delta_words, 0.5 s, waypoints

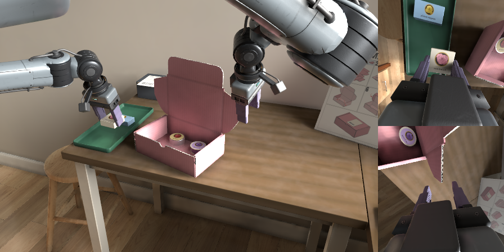R 160 397 817, 12 93 34, 57 -34 75, 54. L -255 485 942, 13 95 28, 91 0 -42, 54. Base. Camera 1289, 0 48 88, 100 1 0

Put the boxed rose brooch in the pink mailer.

R right 0 L right 121 up 29 near 22 cw 12 close 10 B500500500
